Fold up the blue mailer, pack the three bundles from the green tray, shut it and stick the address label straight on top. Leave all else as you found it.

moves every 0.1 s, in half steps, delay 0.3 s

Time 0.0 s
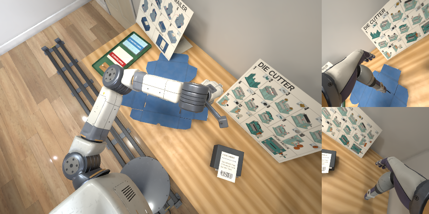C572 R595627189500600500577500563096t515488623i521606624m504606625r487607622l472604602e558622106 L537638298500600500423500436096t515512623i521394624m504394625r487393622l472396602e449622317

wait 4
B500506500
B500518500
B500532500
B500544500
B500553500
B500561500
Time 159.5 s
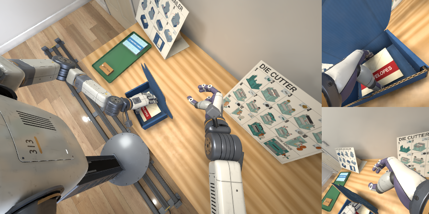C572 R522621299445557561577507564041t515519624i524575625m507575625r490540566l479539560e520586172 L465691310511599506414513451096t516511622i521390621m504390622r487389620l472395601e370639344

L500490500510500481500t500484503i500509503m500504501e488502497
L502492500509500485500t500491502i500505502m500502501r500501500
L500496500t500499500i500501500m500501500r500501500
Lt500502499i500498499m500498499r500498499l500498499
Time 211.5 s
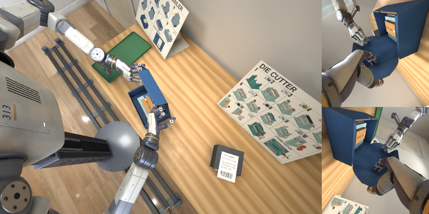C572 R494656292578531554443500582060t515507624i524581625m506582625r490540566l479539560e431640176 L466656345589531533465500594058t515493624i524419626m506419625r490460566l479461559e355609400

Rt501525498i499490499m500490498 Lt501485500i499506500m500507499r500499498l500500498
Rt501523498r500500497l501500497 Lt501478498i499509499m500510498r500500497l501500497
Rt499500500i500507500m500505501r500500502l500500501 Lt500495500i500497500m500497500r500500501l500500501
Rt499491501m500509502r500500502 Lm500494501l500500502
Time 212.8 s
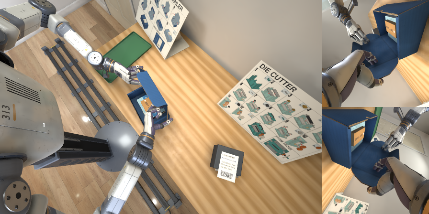C572 R493656292580531552445500584060t515507624i524582625m506582625r490540566l479539559e427642177 L465656344588531535463500593056t515490624i523419625m506418625r490460566l479461560e356610400

R500500502500508500500 L505500486500466500500
R500500504500518500500t500501500i500499500m500499500 L500500480500470500500t500497501i500501501m500501501
R494500503500516500500t501506499i500497500m500496499 L494500478t501491500i500504500m500503500
R486500499500502500500t502523497i499488499m500488498r500500498l500500498e484502499 L488500481500504500500t502477497i499510499m500509498r500500497l500500498
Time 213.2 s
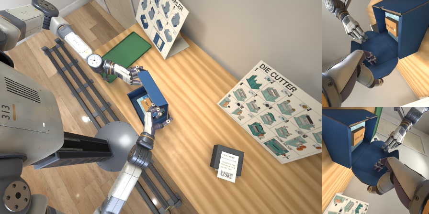C572 R493656292580531551446500584057t514510625i524582625m506582625r490540566l479539559e426643178 L466656343583531547451500587056t515490624i523419625m506419625r490460566l479461560e359614398

R482500496500492500500t503537492i499482497m500483495r500500497l501500497e519482470 L484500481500518500500t503461491i499517497m499516495
R482502496500486500500t504546484i498478495m499480493e533474461 L486500479500522500500t505452482i498522495m499521493r500500497l501500497
R486502497t500490501i501507501m500507502r500500502l500500502e524480474 L491500485500518500500t499511502i501494501m500495502r500500502l500500502
Rt498474505r500500502l500500502e511490487 Lt498528506l500500502
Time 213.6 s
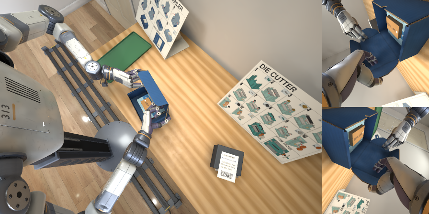C572 R491655292583531547451500587042t515518624i523575625m506575624r490540565l478539559e419646182 L464656340581531550448500585041t515481624i523425625m506424624r490460565l479461559e360618396

Rt498461507 Lt497541508i502483503m501485505l500500502
Rt499475501r500500501l500500501 Lt499525501i501494501
Rt500490500i500501500 L500500500t500504500
Rt500505500 Lt500494500
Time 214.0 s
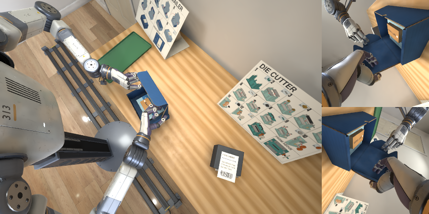C572 R489656291580531551446500584041t515520624i524576625m506576625r490540565l479539559e424642176 L463656337585531541456500590040t515480624i523425625m506425625r490460565l479461559e358615397

Rt500511500 Lt500490500
Rt500511500 Lt500492500
R500502500t501508500 L502502498t500493500
R500502498500498500500t501506500
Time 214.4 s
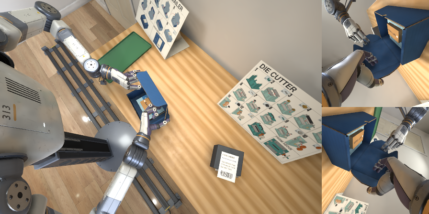C572 R489656291580531551446500584056t515507624i524578625m506578625r490540566l478539560e424642176 L463656337585531541456500590053t515490625i524422626m506422625r490460566l479461559e358615397

Rt501505500 Lt501496499
Lt501497499
hold
hold
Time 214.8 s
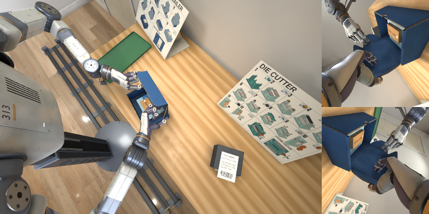C572 R489656291580531552446500584047t515517624i524578625m506578625r490540566l478539560e425641175 L463656337585531542456500590046t515483625i524422626m506422625r490460566l479461559e358615397

R496500504500502500500 L502500496500498500500i500502500m500501500
R493500507500504500500t500509499i500496500m500495499r500500499l501500499 L501500490500496500500t501492499i499506499m500505499r500500499l500500499
R491500509500506500500t502525494i499488498m500488497r500500497l501500498 L501500486500494500500t502476495i499513498m499512497r500500497l500500498
R491500509500506500500t502531491i498484497m500485496l501500497 L501500486500492500500t503469492i498515497m499515496l501500497
